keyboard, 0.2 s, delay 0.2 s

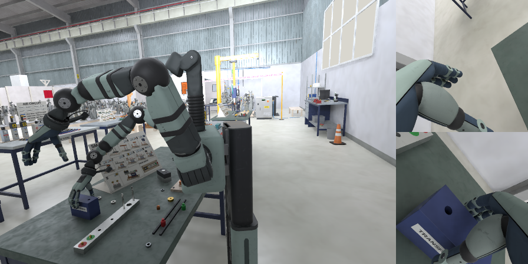R -537 452 852, 0 100 0, -39 0 -92, 72, tips 12 -3 105, 18 81 106, 3 81 105, -10 82 102. L -473 178 611, 0 100 0, 100 0 3, 81, tips 13 10 103, 18 -89 104, 3 -89 105, -11 -90 102. Base. Camera 518, -1 19 98, 100 6 0

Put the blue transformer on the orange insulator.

R> x12 thumb 0 2 0 index 0 -3 0 middle 0 -4 0 ring 0 -5 0
